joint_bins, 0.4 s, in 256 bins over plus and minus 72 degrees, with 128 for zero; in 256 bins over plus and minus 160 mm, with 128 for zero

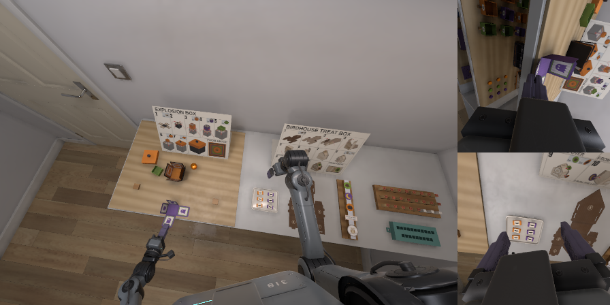R joints -12 -1 7 111 2 -99 -10, 359 -293 201, 0 0 -100, 0 -100 0, 94. L joints -36 8 19 77 -36 11 78, 232 321 39, 76 -28 -59, 56 -20 81, 2. Torso joints 762. Base. Camera 215 -11 989, 35 -7 -93, -20 -98 0

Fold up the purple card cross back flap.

128 128 128 128 128 128 128 255 126 126 126 158 133 75 142 9 128 128 128 128
